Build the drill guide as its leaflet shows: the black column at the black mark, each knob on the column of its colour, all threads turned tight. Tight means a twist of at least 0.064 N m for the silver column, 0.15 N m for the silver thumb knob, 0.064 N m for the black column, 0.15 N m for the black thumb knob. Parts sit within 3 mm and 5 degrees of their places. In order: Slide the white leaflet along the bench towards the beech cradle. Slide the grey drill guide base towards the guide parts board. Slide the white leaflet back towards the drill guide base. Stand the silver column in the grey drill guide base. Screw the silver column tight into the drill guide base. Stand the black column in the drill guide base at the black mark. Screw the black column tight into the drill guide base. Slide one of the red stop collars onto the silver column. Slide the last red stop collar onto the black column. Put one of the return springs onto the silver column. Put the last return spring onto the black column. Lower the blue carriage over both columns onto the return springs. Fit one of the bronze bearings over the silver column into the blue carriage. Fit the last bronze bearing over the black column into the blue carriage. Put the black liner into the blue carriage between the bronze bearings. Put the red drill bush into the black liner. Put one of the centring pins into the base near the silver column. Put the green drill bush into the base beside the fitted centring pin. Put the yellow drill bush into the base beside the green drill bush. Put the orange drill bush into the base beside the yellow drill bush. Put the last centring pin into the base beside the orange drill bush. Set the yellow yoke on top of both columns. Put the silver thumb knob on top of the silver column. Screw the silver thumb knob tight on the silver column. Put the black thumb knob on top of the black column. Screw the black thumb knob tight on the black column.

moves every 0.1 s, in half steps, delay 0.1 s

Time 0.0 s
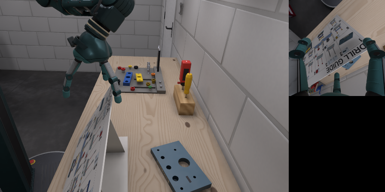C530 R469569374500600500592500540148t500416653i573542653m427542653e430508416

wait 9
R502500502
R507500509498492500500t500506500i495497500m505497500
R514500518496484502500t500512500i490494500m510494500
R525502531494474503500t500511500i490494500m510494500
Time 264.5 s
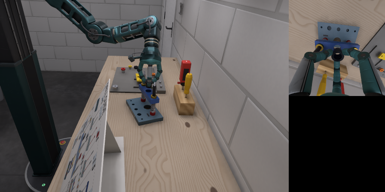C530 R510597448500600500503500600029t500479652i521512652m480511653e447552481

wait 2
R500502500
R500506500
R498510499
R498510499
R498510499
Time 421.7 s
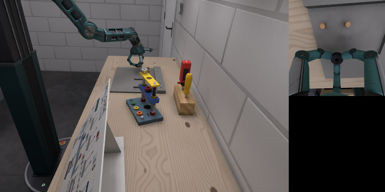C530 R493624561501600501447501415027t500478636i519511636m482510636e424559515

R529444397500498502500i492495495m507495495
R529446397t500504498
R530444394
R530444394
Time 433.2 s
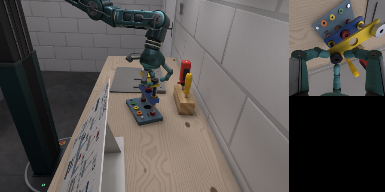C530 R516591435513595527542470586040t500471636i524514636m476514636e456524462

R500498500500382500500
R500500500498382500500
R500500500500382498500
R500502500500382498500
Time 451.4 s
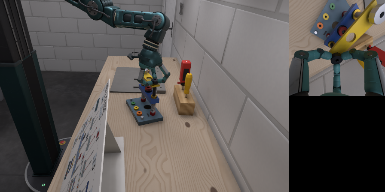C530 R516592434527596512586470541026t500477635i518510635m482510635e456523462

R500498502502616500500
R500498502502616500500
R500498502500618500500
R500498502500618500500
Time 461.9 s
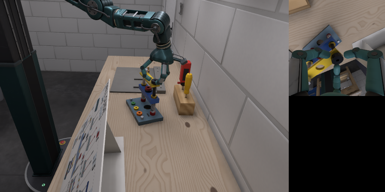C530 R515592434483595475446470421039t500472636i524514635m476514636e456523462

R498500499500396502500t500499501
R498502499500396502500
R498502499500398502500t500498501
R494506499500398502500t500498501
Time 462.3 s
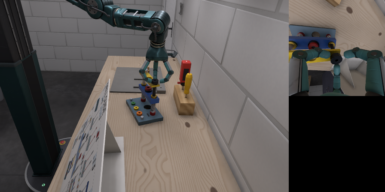C530 R516591433503595470508470405039t500472636i524514636m476514637e456522462

R496506499498396500500
R498504499498396500500
R497506497498416500500
R499506496498458500500
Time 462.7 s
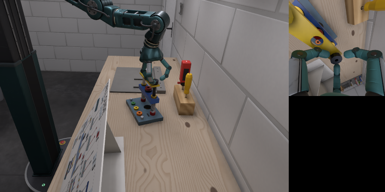C530 R516591434524596483577470444040t500471636i524514636m476514637e456523461

R500504498496488501500
Rt500499501
hold
R501502498
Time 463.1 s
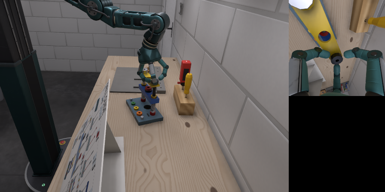C530 R516592434526595485583470453040t500472636i524514636m476514637e456523462

hold
Rt500498502
Rt500504501i496498500m504497500
Rt500510501i491495500
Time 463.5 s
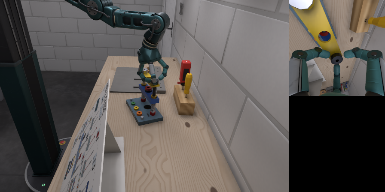C530 R516592434526595485583470453039t500472636i524514636m476514637e456523462

Rt500504500i496498500m505497500
Rt500503500i496498500m505497500
Rt500500499i497498498m504498498
Rt500507494i487493491m512493491
Rt500513491i481489485m518489485
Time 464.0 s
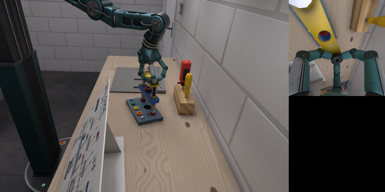C530 R516592434526595485583470453028t500478636i519511636m480511637e456523462

Rt500511493i484491488m516490488
R500498500500520500500t500509495i485491489
R500498500500562500500
R502498500500594500500t500509495
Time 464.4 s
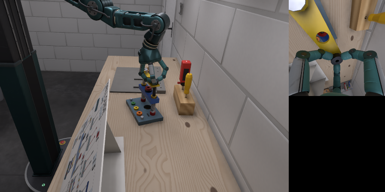C530 R516592434524595482577470444025t500480634i518510635m481511635e456523462

R502500500500606498500t500510494i483490487m518490487
R502500500500608498500t500511493i482489486m518489486
R500500500500608498500
R500500500498608499500t500510493i482490486
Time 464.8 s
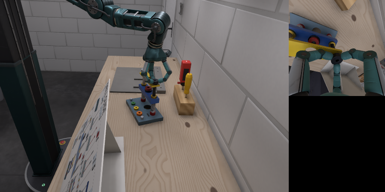C530 R515592433501596470506470405025t500480635i518510636m481511635e456522461

R500500500498608499500t500510494i483490487m517490488
R500500500500606500500t500509494i484490487m516490488
R498498500500606500500
R498498500498606500500i483490487m517490487
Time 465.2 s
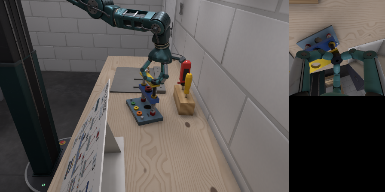C530 R515592433479595479436470430025t500480634i518510635m481511636e456522461

R499498502498606499500
R499498502498608499500
R499498502500608498500
R499498504500588500500t500510495i483489487m518489486
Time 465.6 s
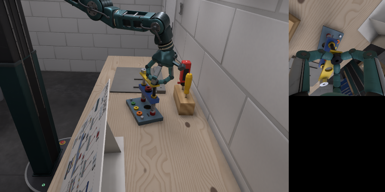C530 R514592434470595500405470496025t500479634i517510635m481511636e456524461

R501498504498548500500t500512494m519489485
Rt500514493i482489486m519489484
Rt500513492i481488485m517489486
Rt500512493i481488486m516490487
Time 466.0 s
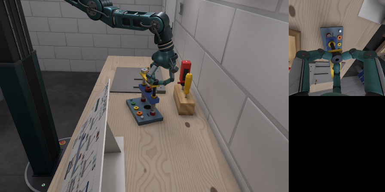C530 R514592434470595506406470515025t500479635i518510635m483510635e456524461

R500502500498500500500t500507496i489493493m510494493
R500502500498498500500t500501500i498499500m501499500
R500502500500496500500t500499500i501500500m499500500
R500502500500492500500t500498500m499501500
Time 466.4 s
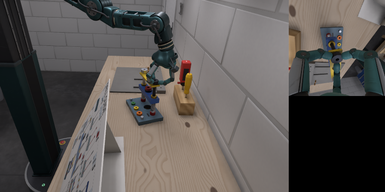C530 R514592434470595505406470514026t500479636i519511636m482510636e456524462

R500502500500472500500t500498499i501500499m499501499
R500502500500432500500t500497500i501501500m498501500
R500502502500402500500t500494500i504502500m495503500
R500500502500390500500t500495501i505503500m494503501
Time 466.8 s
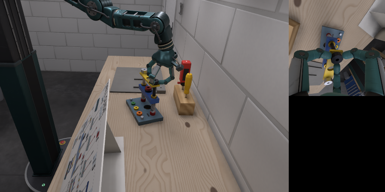C530 R514592434471595491409470471033t500475635i522513636m479512635e456524462

R500500500500390500500m496502501
R500500500500390500500i502501501
R500498500500410500500
R496500501502454500500
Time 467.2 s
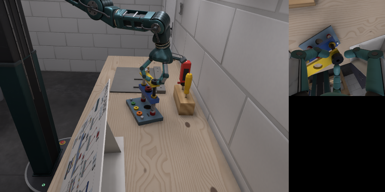C530 R516592434484595474450470419042t500470637i526515636m475514636e456523462

hold
R493500497500500502500t500503499
hold
hold
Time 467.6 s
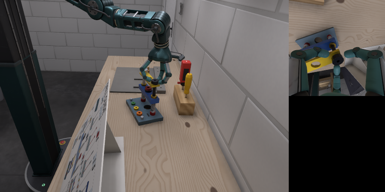C530 R516592434488596473461471413042t500469637i525515637m475514636e456523462

Rt500504499
Rt500502499i495497499m504498500
Ri491495499m509495500
Rt500506497i495497497m505497497
Rt500513493i489494492m512493491
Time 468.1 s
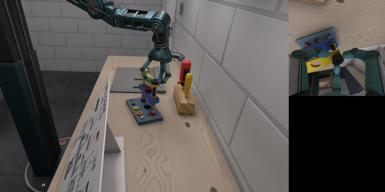C530 R516592434488596473461471413036t500469637i519511636m478513638e456522462

Rt500520489i484491486m520489483
Rt500522487i483490486m522487481
Ri483490487m522487482
Rm522487483
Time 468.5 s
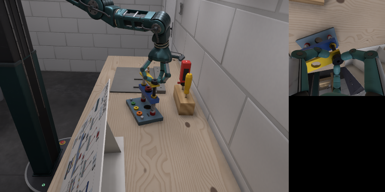C530 R516592434488596474460471413034t500471637i518510633m478513635e456523462

R491500496m522487483
Rt500508495i483490486
R493500497499524502500
R493500497499568502500
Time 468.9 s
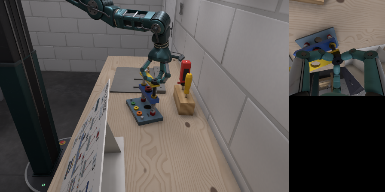C530 R516592434486596474456470415026t500482631i518510633m478512635e456523462

R493500496499604502500t500508496
R492500500500620502500
R494502501500624500500
R496506501498622500500t500511493m519489484
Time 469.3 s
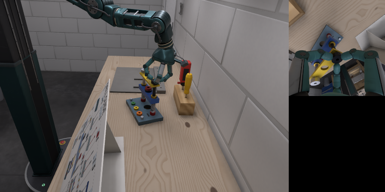C530 R515591434471595492409470473026t500479633i519511634m481511634e456522461

R498508500498600500500m517490486
R497508505500556498500
Ri485491487m522487484
Rt500509495
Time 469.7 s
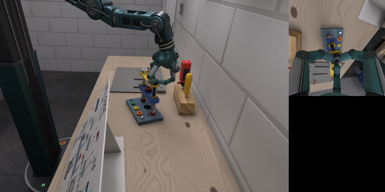C530 R515591433471596506405471513026t500481632i516509633m477513635e456522461

hold
R499498506500500500500
Rm523486483
Rm523486482
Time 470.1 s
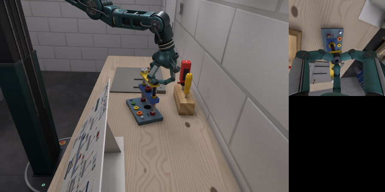C530 R515591433471596506405471510026t500481632i516509633m477513635e456522460

Rm523486482
R497498503500500500500
hold
hold
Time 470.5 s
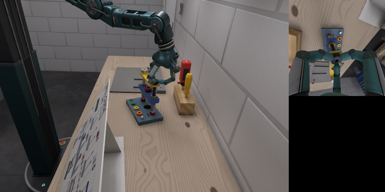C530 R515591433471596506405471509026t500481632i516509633m477513635e456522460

hold
R497498505t500507496i488494490m518489487
R498502509498508500500t500502499i496498498m507496497
R497506513496512501500t500499500i501500500m500500501
R497508515497510503500t500498500i501501500m499500500
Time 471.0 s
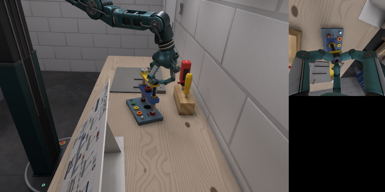C530 R515591433471596506405471511026t500481632i516509634m477513635e456522460

Rt500497500i502501500m499501500
Rt500498500i502501500m497502500
Rt500493502i506504501m495503503
Rt500489506i513508508m490506511
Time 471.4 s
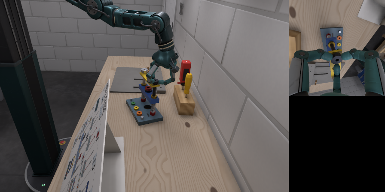C530 R515591434470595505406470515032t500478632i519511634m475514636e456523461

Rt500487510i516510511m491505511
Rt500490509i512507510m495503507
Rt500492507i504502504m500500499
Rm501499498
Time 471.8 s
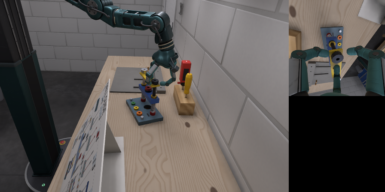C530 R515592435470595505406470515060t500465642i535520645m466520646e456523462

hold
hold
R498496500
R498486500t500499501
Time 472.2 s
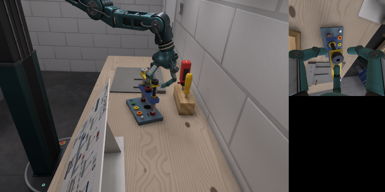C530 R515592434470595505406470516060t500462644i534520645m467519644e456524462

R500472500
R500452502
R499434504500498500500
R499426513
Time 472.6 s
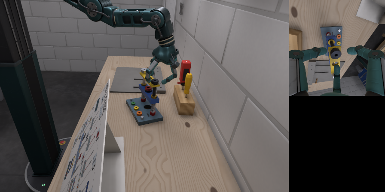C530 R515584435470595505406470516061t500461645i534520645m467519644e455526462

R498428519500496500500
R498444517
R497464513
R499482506
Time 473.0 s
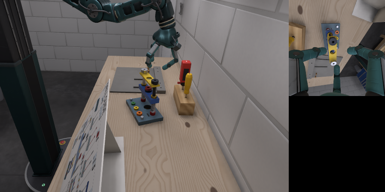C530 R514571438471596504405471514061t500461645i534520645m467519644e456526464

hold
hold
hold
hold
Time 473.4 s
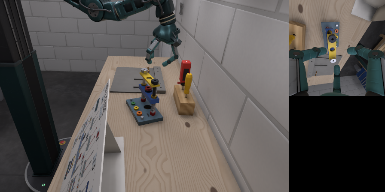C530 R514569438471595505406470514061t500461645i534520645m467519644e456525464

hold
hold
hold
hold
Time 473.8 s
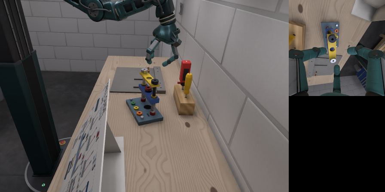C530 R514569438471595505406470514061t500461645i534520645m467519644e456525464

hold
hold
hold
hold
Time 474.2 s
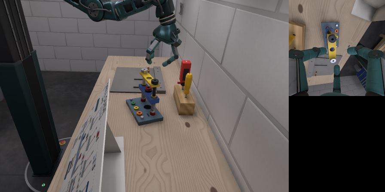C530 R514569438470595505406470514061t500461645i534520645m467519644e456525464

done
